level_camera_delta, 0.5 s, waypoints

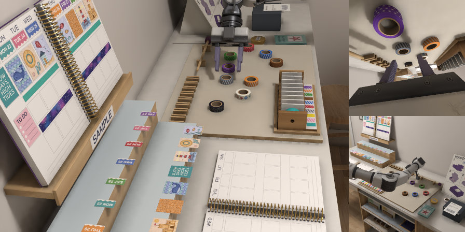R 116 587 1182, -15 74 -65, 98 0 -22, 54. Camera 647, -4 53 84, 100 8 0

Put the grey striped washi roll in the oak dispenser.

R496533504499500500500
